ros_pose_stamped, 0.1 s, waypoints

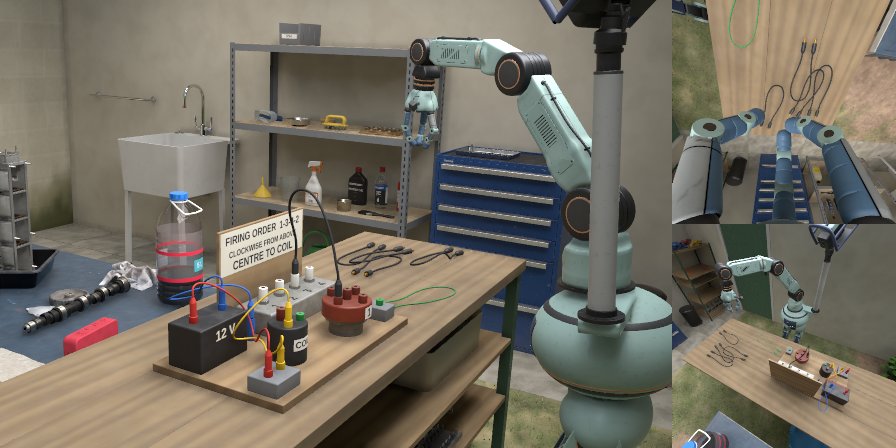R 542 -261 1238, 8 -6 -99, 92 -37 10, 20, tips 0 -33 147, 9 5 147, -9 5 147. Base. Camera -282 1653 1491, 48 -85 -24, -87 -50 3
pose: {position: {x: 0.5425, y: -0.2608, z: 1.2385}, orientation: {x: 0.827, y: 0.559, z: 0.015, w: 0.049}}
gripper: {position: 0.0196}
thumb: {thumb_x: 0.0000, thumb_y: -0.0334, thumb_z: 0.1468}
index: {index_x: 0.0085, index_y: 0.0051, index_z: 0.1469}
middle: {middle_x: -0.0087, middle_y: 0.0050, middle_z: 0.1468}
base: {forward: 0.0000, left: 0.0000, turn_left: 0.000}

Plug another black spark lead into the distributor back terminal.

pose: {position: {x: 0.5426, y: -0.2612, z: 1.2383}, orientation: {x: 0.825, y: 0.563, z: 0.013, w: 0.048}}
gripper: {position: 0.0203}
index: {index_x: 0.0081, index_y: 0.0050, index_z: 0.1470}
middle: {middle_x: -0.0093, middle_y: 0.0048, middle_z: 0.1467}
base: {forward: 0.0000, left: -0.0498, turn_left: 0.002}
